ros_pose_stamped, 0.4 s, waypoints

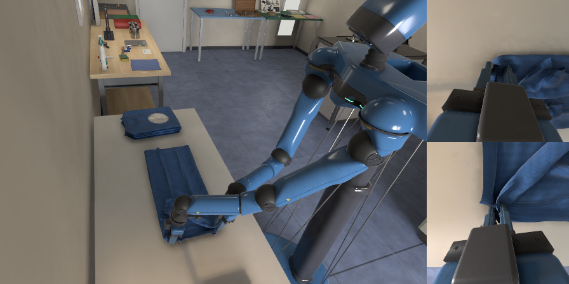R 463 76 18, 25 7 -97, 45 -89 5, 13. L 671 133 17, 21 -2 -98, 12 -99 5, 31. Base. Camera 640 822 1061, -11 -79 -60, -99 7 10
right_pose: {position: {x: 0.4628, y: 0.0761, z: 0.0185}, orientation: {x: -0.964, y: -0.231, z: -0.128, w: 0.004}}
right_gripper: {position: 0.0134}
left_pose: {position: {x: 0.6708, y: 0.1327, z: 0.0174}, orientation: {x: 0.993, y: 0.062, z: 0.102, w: 0.019}}
left_gripper: {position: 0.0305}
base: {forward: 0.0000, left: 0.0000, turn_left: 0.000}

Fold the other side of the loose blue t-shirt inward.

right_pose: {position: {x: 0.4628, y: 0.0749, z: 0.0151}, orientation: {x: -0.965, y: -0.231, z: -0.126, w: 0.006}}
right_gripper: {position: 0.0086}
left_pose: {position: {x: 0.6705, y: 0.1320, z: 0.0146}, orientation: {x: 0.993, y: 0.062, z: 0.102, w: 0.019}}
left_gripper: {position: 0.0020}
base: {forward: 0.0000, left: 0.0002, turn_left: 0.000}
